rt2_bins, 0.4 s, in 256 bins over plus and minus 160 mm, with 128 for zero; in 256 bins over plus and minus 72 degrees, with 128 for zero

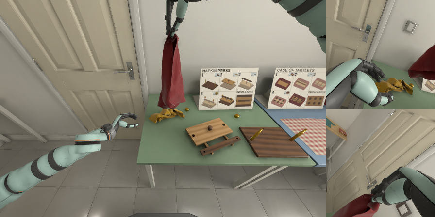R 543 -19 524, 24 25 -94, 66 67 34, 0, tips 12 31 106, 20 39 105, 6 41 107. L 497 132 178, 32 -87 -37, -94 -34 0, 34, tips 13 -16 104, 20 -62 105, 5 -63 105. Base. Head 0 34. Camera 152 1 569, 74 0 -67, 0 -100 0

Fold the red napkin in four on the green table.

0 128 128 128 128 128 128 255 128 128 128 128 128 128 128 128 128 156 101 115 125 127 118 147 128 128 128 128 128 128 128 128 128 128 128 128 128 128
